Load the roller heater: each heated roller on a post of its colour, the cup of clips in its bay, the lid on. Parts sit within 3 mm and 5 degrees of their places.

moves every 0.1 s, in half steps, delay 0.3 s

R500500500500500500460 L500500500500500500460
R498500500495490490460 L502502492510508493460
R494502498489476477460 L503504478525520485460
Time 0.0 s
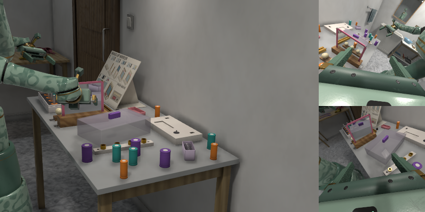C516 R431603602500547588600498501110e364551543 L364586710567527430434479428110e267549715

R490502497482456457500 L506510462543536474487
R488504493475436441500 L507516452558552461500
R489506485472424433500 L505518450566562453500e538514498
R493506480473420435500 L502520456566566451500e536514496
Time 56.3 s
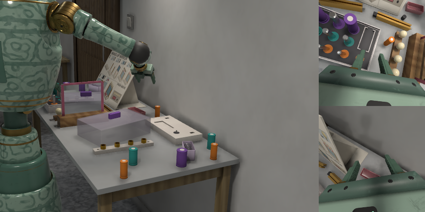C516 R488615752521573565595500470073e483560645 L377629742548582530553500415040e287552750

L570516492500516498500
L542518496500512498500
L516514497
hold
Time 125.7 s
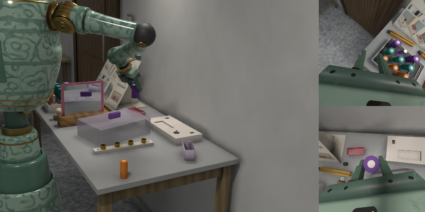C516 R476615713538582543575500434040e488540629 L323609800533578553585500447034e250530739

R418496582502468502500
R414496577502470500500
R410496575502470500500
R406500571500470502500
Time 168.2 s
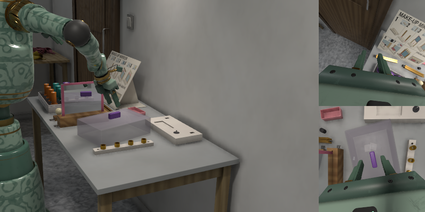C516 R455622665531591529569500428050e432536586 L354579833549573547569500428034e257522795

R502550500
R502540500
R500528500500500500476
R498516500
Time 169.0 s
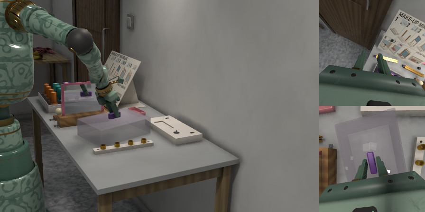C516 R457636666531591529569500428026e434544590 L354579833549573547569500428034e257522795

hold
hold
hold
R500494500
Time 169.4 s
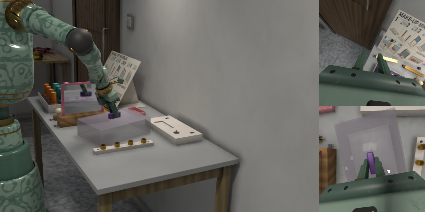C516 R456636666531591529569500428018e434544590 L354579833549573547569500428034e257522795

R500474500
R500446502500498500500
R500420500500494500500
R500404500502488500500
R500396502502486500500
R500398502502486500500
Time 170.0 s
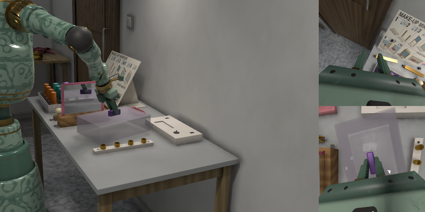C516 R456630666530591529569500428018e433541589 L354579833549574547569500428034e257522795

R500398504502484498500
R498398506500484498500
R495398512500484500500
R487402519502482500500
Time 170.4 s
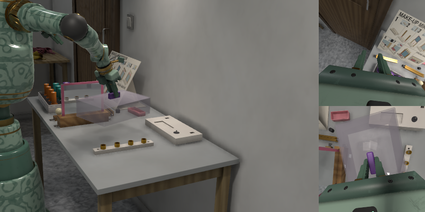C516 R456610666527591532576501435018e430530583 L354579833549573547569500428034e257522795

R479406529502482500500
R472412540502482500500
R463424552502482500500
R453436563502482498500
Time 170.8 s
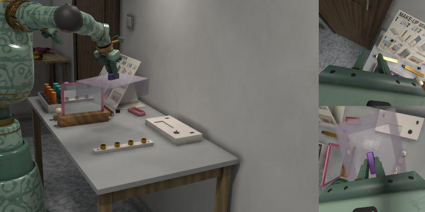C516 R455589668522591535584500445018e426523579 L354579833549573547569500428034e257522795

R446452571502482498500
R440468577502480500500e556542577
R438482579502480502500e555536587
R436492579500480500500e551532597
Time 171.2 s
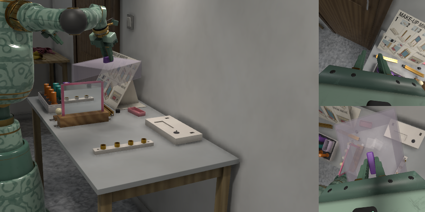C516 R447573678518591537590500457018e431527585 L354579833549573547569500428034e257522795

R436500579500480500500
R436504579502480500500
R436506579502480502500
R436506577502480502500
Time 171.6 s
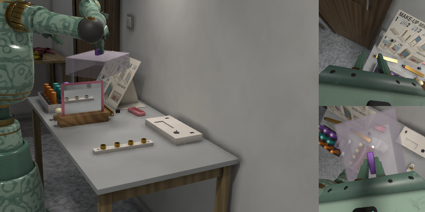C516 R434568694513591540595500470018e443536604 L354579833549574547569500428034e257523795

R436506577502482500500
R436506577502482500500
R436506577500480500500
R438506577500480502500
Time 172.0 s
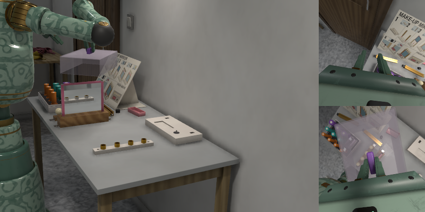C516 R420570711506591541599500484018e449541627 L354579833549574547569500428034e257523795

R438506577502480502500
R438506575502482500500
R438506575502482500500
R438508577502482500500e458520586
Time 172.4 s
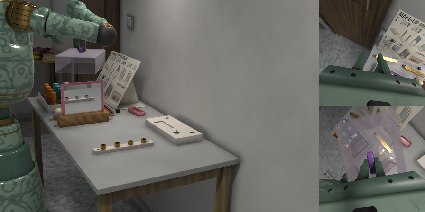C516 R406572728501591542600500499018e447544650 L354579833549574547569500428034e257523795

R438510577502482502500
R438512575500482502500
R442518573500482500500
R442528573502482500500
